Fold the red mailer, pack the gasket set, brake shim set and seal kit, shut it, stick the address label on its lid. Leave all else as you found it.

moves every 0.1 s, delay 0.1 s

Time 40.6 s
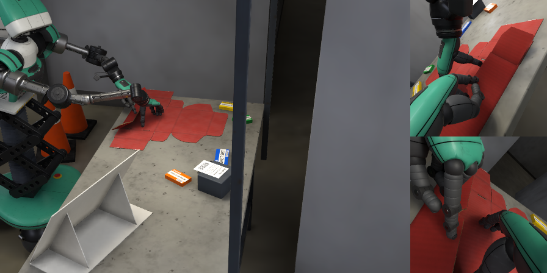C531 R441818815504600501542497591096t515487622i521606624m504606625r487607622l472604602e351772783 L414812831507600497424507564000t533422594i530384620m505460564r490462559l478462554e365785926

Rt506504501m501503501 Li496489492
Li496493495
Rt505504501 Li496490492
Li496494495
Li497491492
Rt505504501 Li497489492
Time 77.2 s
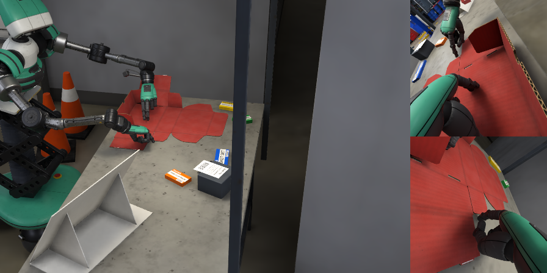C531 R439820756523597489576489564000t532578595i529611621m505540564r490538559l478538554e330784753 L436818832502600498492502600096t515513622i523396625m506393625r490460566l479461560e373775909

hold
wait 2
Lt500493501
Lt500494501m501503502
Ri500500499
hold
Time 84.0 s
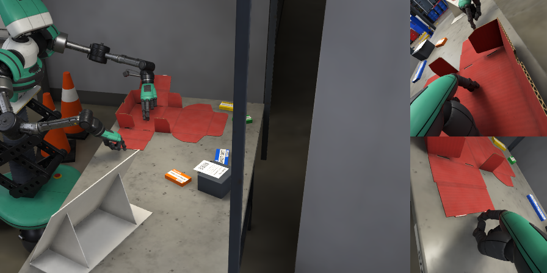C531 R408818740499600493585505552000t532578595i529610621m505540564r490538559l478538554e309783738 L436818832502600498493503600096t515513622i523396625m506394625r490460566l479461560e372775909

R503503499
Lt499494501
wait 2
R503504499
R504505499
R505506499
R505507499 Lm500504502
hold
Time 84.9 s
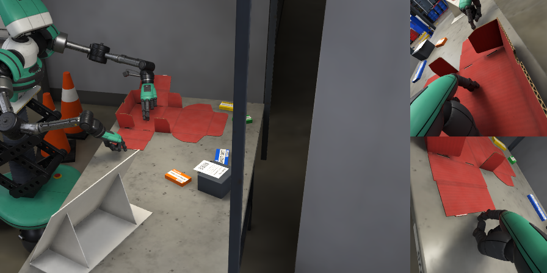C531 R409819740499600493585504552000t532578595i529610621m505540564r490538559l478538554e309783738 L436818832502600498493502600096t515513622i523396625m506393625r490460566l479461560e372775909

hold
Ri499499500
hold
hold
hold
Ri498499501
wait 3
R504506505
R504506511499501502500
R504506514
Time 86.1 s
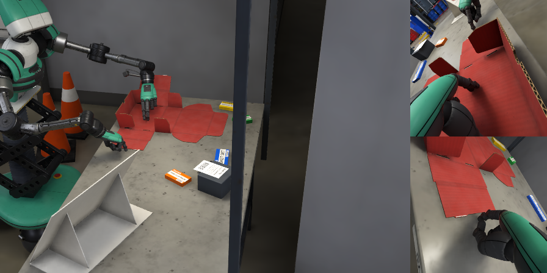C531 R409819741500600493585504552000t532578595i527610621m505540564r490538559l478538554e310783738 L436818832502600498493502600096t515513622i523396625m506393625r490460566l479461560e372775908

R504506511500500502500
R504508509503500501500i502499500
R504510508506500501500i503501499
R502512505510499500500i506503499
R502514503514498500500i507504499e499505502
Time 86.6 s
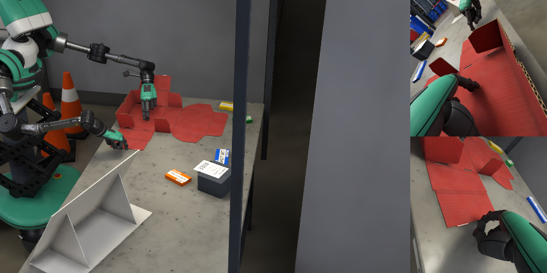C531 R410819745501600499586500551000t532578595i522604623m505540564r490538559l478538554e309784739 L436818832502600498493503600096t515513622i523396625m506394625r490460566l479461560e372775909

R502515503516498499500i509505499e500506503
R502515504516498499500i510506498
R502514505515497499500 Lm501504501
R502511506513497500500i511507497
R502505507511497500500i511508497 Lm501504502
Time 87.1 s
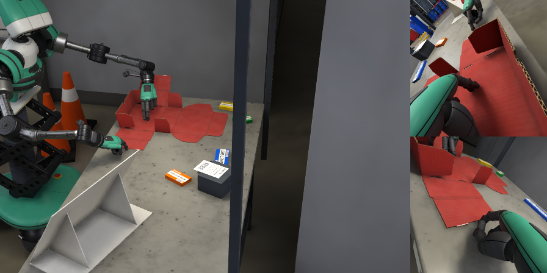C531 R410822745507596525586481548000t532578595i523603623m505540564r490538559l478538554e308787740 L436818831502600498493502600096t515514621i523396625m506394625r490460566l479461560e372775909

R502497508508497501500i512509497
R502488511506497501500i513510496
R503480514i514511496 Lm500503503
R504474519502496500500i515511495
R506468519i508508496 L499520502
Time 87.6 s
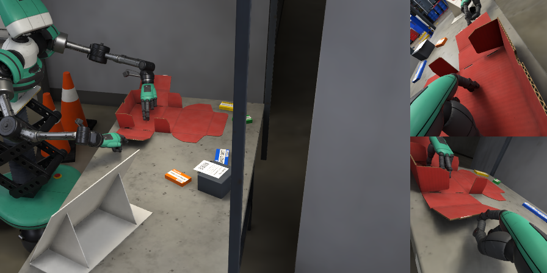C531 R410816748507593536585475546000t532578595i533611621m505540564r490538559l478538554e309788741 L436818832502600498492503600096t515513622i523396625m506394625r490460566l479461560e372775909

R507464521498499501500i505504497 Lm500503502
R507462525496499501500i502503498
R508463532495499501500i500502499
R510467537495500501500i498501500
R511473542495500502500i497500501
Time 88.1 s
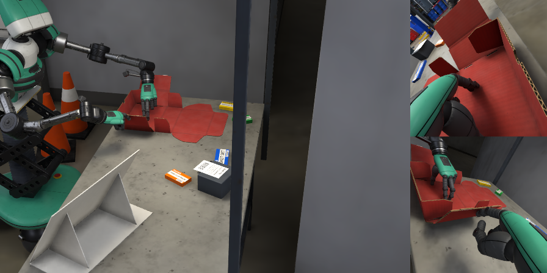C531 R413797761506595531585479549000t532578595i538615618m505540564r490538559l478538554e312784740 L436818832502600498492502600096t515513622i523396625m506393625r490460566l479461560e373775909

R511479545495500502500i497500500
R511486547496500501500i497499501
R512493547i497498501
R512500544i497498501e515501511
R510504535i497499501e511501509
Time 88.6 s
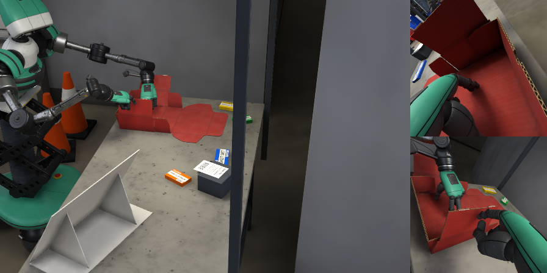C531 R417788784505597525585483550000t532578595i532612621m505540564r490538559l478538554e321782744 L436818832502600498493502600096t515513622i523396625m506393625r490460566l479461560e373775909

R503501503500499500500i497499500 Lt500495501
R498494471498499501500
R495486457495500502500i499501499
R496480464492500502500i500501500
R499474478490500502500
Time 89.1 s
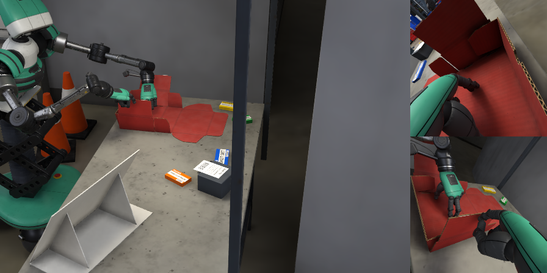C531 R416784779504598520585487551000t532578595i527610621m505540564r490538559l478538554e322779743 L436818832502600498493502600096t515513622i523396625m506394625r490460566l479461560e372775909

R502473490489500503500
R503482497
R503494498497500501500i501499500
hold
hold
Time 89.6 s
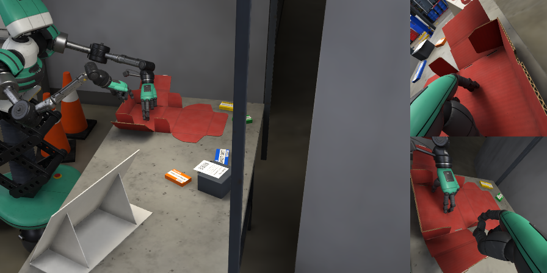C531 R415775774501600508585494552000t532578595i528610621m505540564r490538559l478538554e325771743 L436818832502600498493502600096t515513622i523396625m506394625r490460566l479461560e373775908

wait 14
Lt501495501
hold
hold
hold
hold
hold
hold
hold
hold
hold
hold
hold
Rt500491511i499500501m500499507
Rt496468525i497498502m500503528r500500502l500500501
Rt489433530i496497502m500527553l500500502
Rt485425518i496496502m501559551r500501504l500501504
Rt486442503m501556530r500501504
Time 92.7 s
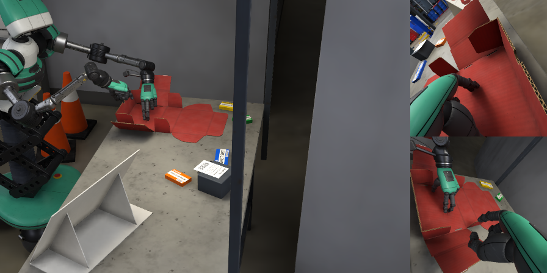C531 R415775774502600508585494552014t529546620i526608623m505543596r490538560l478538555e325771743 L436818832502600498493502600096t515513622i523396625m506394625r490460566l479461560e373775909

Rt492470496l501500502 Lm500502502
Rm501518500l501500502
Rr500501501
Rr500501501l500501501
R506504501499498499500t500507501i500493501m500496499r500501502
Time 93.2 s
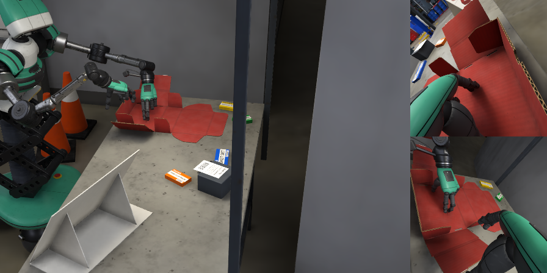C531 R415775774502600508585494552096t515488623i524606624m506605626r490539564l479538559e325771743 L436818832502600498493502600096t515513622i523396625m506394625r490460566l479461560e372775909

R519511508493489493500t500513501i500487501m500489499
R532518516488481487500t500515501i500486501m500488500r500501501
R539522520485476484500t500512500i500488500m500487500
R540522519485476483500t500512500i500488500m500487500
R540522518485476482500t500514500i500489500m500488500
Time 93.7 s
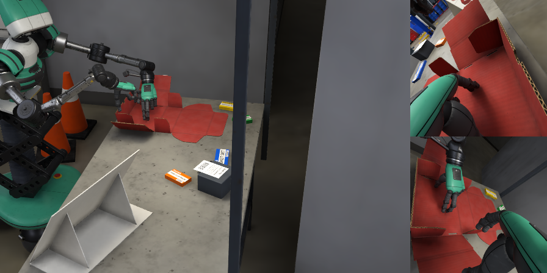C531 R425780779515599497571491570072t515504624i524590626m507593625r490540566l478539560e331772748 L436818832502600498493502600096t515513622i523396625m506394625r490460566l479461560e372775909

R540523518485475482500t500513500i500488500m500488500
R540525518485475482500t500511500i500488500m500488500
R540527516486478484500t500509500i500489500m500488500
R535530510490484488500t500507500i500494500m500495500
R531531504494490493500t500503500i500497500m500495500
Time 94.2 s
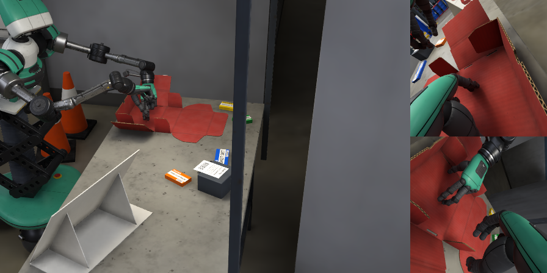C531 R445790788547587486533497594035t515522624i524571626m507573625r490540566l479539560e340774759 L436818832502600498493502600096t515513622i523396625m506394625r490460566l479461560e372775909

R526533499t500499500m500499500
R523533498t500508498i500494499m500495499r500500499l500500499 Lt500495501
R522533497t500502500i500499500m500498500r499500500l501500500
R520529497t500507498i500497499m500497499r500500499l501500499
R513520498t500497501i500503501m500501501r500500501l500500501
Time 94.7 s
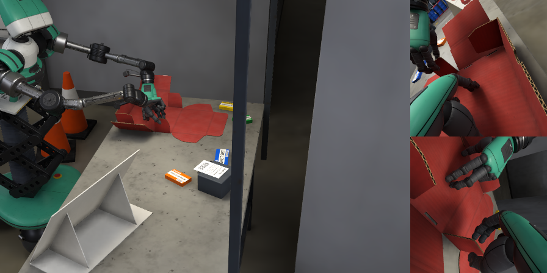C531 R457805788554583486525501597022t515529624i524565625m506567625r490540566l479539559e347772770 L436818832502600498493502600096t515513622i523396625m506394625r490460566l479461560e373775909

R507509498
Ri500502500
hold
R503503499500500500500
Rt500504500i500497500m500497500
Rt500506500i500496500m500494500
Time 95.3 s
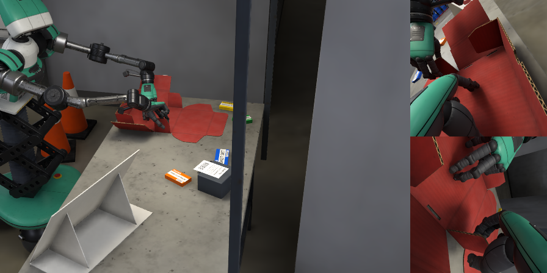C531 R460809788554583486525501597026t515526625i524567625m506567626r490540567l478539560e349770775 L436818832502600498493502600096t515513622i523396625m506393625r490460566l479461560e372775909

Rt500506500i500496500
Rt500505500i500496500m500494500
Rt500505500i500496500m500494500
Rt500505500i500496500m500494500
Rt500505500i500495500m500494500
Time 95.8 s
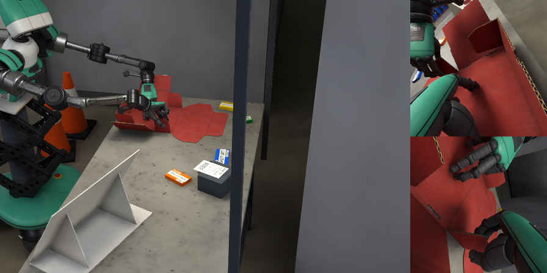C531 R460809788554583485525501597011t515534625i524561625m507559626r490540567l478539560e349770775 L436818832502600498493502600096t515513622i523396625m506393625r490460566l479461560e372775909

Rt500505499i500495500m500494499
Rt500505500i500495500
Rt499500500i500495500m500499499
Rt500501499m500498499
Rt501516494i498494497m499492496r500500498l501500498
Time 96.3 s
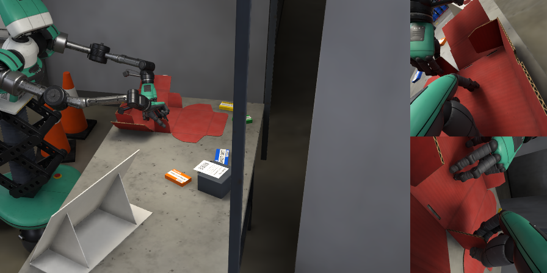C531 R460809788554583486525501597001t515538625i524554626m507554626r490540567l478539560e349770775 L436818832502600498493502600096t515513622i523396625m506393625r490460566l479461560e372775909

Rt503530486i497489494m498486493r500500497l501500497 Lt501495501
Rt505539478i496484491m498482489r500500497
Rt505537479r500500497l501500497
Rr500500497
Ri496484492r500500497l501500498
